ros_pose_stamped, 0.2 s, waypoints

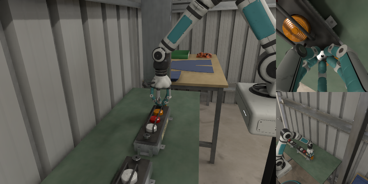R 513 -81 81, 0 0 -100, -10 -99 0, 20, tips 0 -19 148, 18 -5 147, 11 14 147, -10 15 147, -17 -6 147. Base. Camera 338 824 490, 29 -89 -35, -95 -30 -4
pose: {position: {x: 0.5132, y: -0.0811, z: 0.0815}, orientation: {x: 0.999, y: -0.051, z: -0.001, w: 0.001}}
gripper: {position: 0.0200}
thumb: {thumb_x: 0.0000, thumb_y: -0.0185, thumb_z: 0.1475}
index: {index_x: 0.0175, index_y: -0.0048, index_z: 0.1473}
middle: {middle_x: 0.0107, middle_y: 0.0144, middle_z: 0.1465}
ring: {ring_x: -0.0097, ring_y: 0.0147, ring_z: 0.1466}
little: {little_x: -0.0167, little_y: -0.0059, little_z: 0.1467}
base: {forward: 0.0000, left: 0.0000, turn_left: 0.000}

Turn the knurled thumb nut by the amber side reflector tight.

pose: {position: {x: 0.5130, y: -0.0812, z: 0.0877}, orientation: {x: 1.000, y: 0.023, z: -0.001, w: -0.003}}
gripper: {position: 0.0243}
thumb: {thumb_x: 0.0000, thumb_y: -0.0225, thumb_z: 0.1465}
index: {index_x: 0.0225, index_y: -0.0058, index_z: 0.1463}
middle: {middle_x: 0.0126, middle_y: 0.0174, middle_z: 0.1465}
ring: {ring_x: -0.0127, ring_y: 0.0157, ring_z: 0.1456}
little: {little_x: -0.0207, little_y: -0.0069, little_z: 0.1457}
base: {forward: 0.0001, left: 0.0001, turn_left: 0.000}
